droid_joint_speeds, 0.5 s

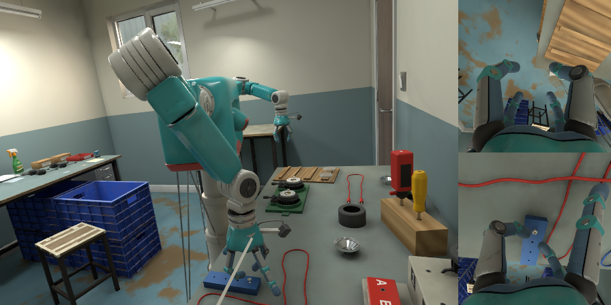R joints -3 112 -56 129 -114 32 1, 159 -515 39, -1 -1 -100, -77 -64 1, 21, tips 0 -17 111, 93 0 112, 0 17 111, -96 0 109. L joints 39 95 -52 130 -94 74 -2, 310 400 152, -1 0 -100, 65 -76 0, 64, tips 0 39 123, 39 0 123, 0 -38 123, -39 0 123. Torso joints 514. Base. Camera 231 -1069 453, -14 96 -23, 98 11 -13

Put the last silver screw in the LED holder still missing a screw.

[-0.01, -0.11, 0.00, -0.05, -0.10, 0.04, 0.04, 0.84, 0.000, 0.000, 0.000, 0.000, 0.000, 0.000, 0.000, 0.000, 0.000, 0.000, 0.000, 0.000, 0.00, 0.00, 0.00, 0.00, 0.00, 0.00, 0.00, 0.49, 0.000, 0.000, 0.000, 0.000, 0.000, 0.000, 0.000, 0.000, 0.000, 0.000, 0.000, 0.000, 0.000, 0.000, 0.000, 0.000]
